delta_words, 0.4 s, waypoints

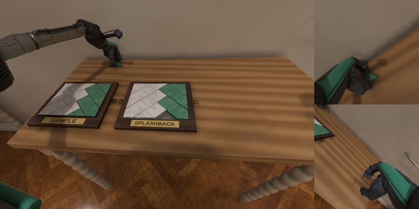R 438 179 203, 0 100 0, -6 0 100, 32, tips 15 24 124, 24 70 126, 6 71 126, -10 40 66, -22 39 60. L -236 339 635, 0 100 1, -8 0 -100, 22, tips 15 -28 124, 24 -66 125, 6 -65 125, -10 -41 58, -21 -40 53. Base. Head 17 34. Camera 354, -5 72 69, 100 6 0

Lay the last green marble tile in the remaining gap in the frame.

R right 0 open 1t500500500i500500500m500500500r500500500l500500500 L right 1 up 26 close 15t500490497i499504499m500505498r499499498l500499498 B500500500
